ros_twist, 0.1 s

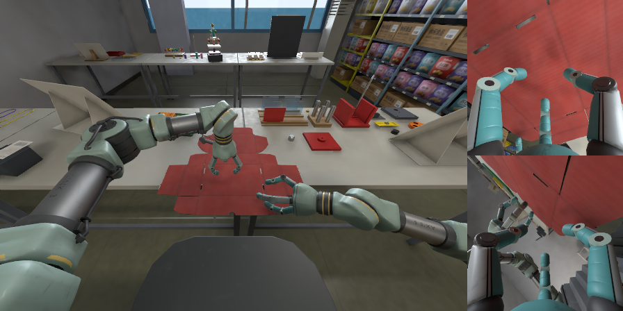R 396 -107 70, 43 82 -39, -90 32 -30, 64, tips 0 -40 146, 35 20 146, -34 20 146. L 542 31 42, 8 -1 -100, 99 7 8, 68, tips 0 42 147, 36 -21 146, -36 -21 146. Base. Head 0 42. Camera 109 -2 507, 73 0 -68, 0 -100 0

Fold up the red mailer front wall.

right_twist: {linear: {x: -0.049, y: -0.006, z: 0.001}, angular: {x: 0.05, y: 0.00, z: 0.01}}
right_gripper: {position: 0.065}
right_thumb: {thumb_x: 0.000, thumb_y: 0.000, thumb_z: 0.000}
right_index: {index_x: 0.000, index_y: 0.000, index_z: 0.000}
right_middle: {middle_x: 0.000, middle_y: 0.000, middle_z: 0.000}
left_twist: {linear: {x: -0.001, y: -0.019, z: 0.001}, angular: {x: 0.07, y: 0.03, z: -0.10}}
left_gripper: {position: 0.068}
left_thumb: {thumb_x: 0.000, thumb_y: 0.000, thumb_z: 0.000}
left_index: {index_x: 0.000, index_y: 0.000, index_z: 0.000}
left_middle: {middle_x: 0.000, middle_y: 0.000, middle_z: 0.000}
cmd_vel: {linear: {x: 0.000, y: 0.000}, angular: {z: 0.00}}
head: {pan: 0.00, tilt: 0.00}
